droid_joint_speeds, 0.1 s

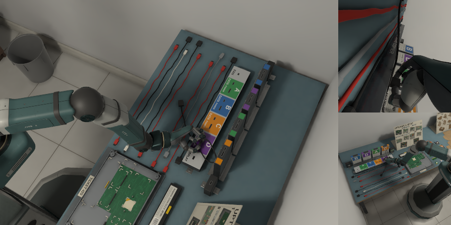R joints 48 82 85 -64 -67, 498 -518 46, 8 -91 -41, 99 1 17, 6, tips 11 32 106, 19 62 108, 7 45 62. Torso joints 769. Base. Camera 28 -795 1431, 34 30 -89, 55 -83 -7

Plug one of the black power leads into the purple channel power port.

[0.00, -0.04, 0.04, 0.00, 0.00, 1.00, 0.000, -0.020, 0.010, -0.001, 0.010, 0.011, 0.000, 0.000, 0.000, 0.000, 0.000, 0.000, 0.00]
